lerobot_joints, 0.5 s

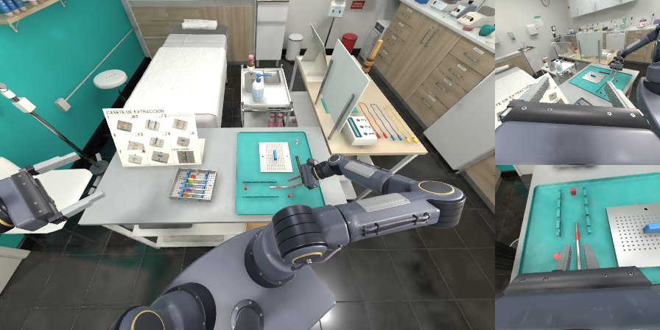R joints 114 64 64 101 -29 55 71, 273 -428 51, 38 64 -67, 86 -51 0, 24. L joints 10 8 -15 110 63 85 40, 412 174 436, 25 -96 -16, -94 -20 -27, 110. Torso joints 585. Base. Head -32 55. Camera 32 -39 788, 49 -30 -82, -52 -85 0
{"right_j1.pos": 113.7, "right_j2.pos": 64.1, "right_j3.pos": 63.6, "right_j4.pos": 101.3, "right_j5.pos": -29.1, "right_j6.pos": 55.1, "right_j7.pos": 71.5, "right_grip.pos": 22, "left_j1.pos": 10.0, "left_j2.pos": 8.0, "left_j3.pos": -14.8, "left_j4.pos": 109.6, "left_j5.pos": 63.0, "left_j6.pos": 84.8, "left_j7.pos": 40.1, "left_grip.pos": 100, "t1.pos": 584.9, "forward.pos": 0.0, "left.pos": 0.0, "turn_left.pos": 0.0, "pan.pos": -31.6, "tilt.pos": 55.2}

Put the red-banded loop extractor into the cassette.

{"right_j1.pos": 111.7, "right_j2.pos": 67.6, "right_j3.pos": 61.0, "right_j4.pos": 100.2, "right_j5.pos": -31.5, "right_j6.pos": 52.5, "right_j7.pos": 71.3, "right_grip.pos": 22, "left_j1.pos": 9.9, "left_j2.pos": 7.8, "left_j3.pos": -14.7, "left_j4.pos": 109.4, "left_j5.pos": 63.0, "left_j6.pos": 84.8, "left_j7.pos": 40.5, "left_grip.pos": 100, "t1.pos": 582.6, "forward.pos": 0.0, "left.pos": -0.1, "turn_left.pos": 0.0, "pan.pos": -31.6, "tilt.pos": 55.2}
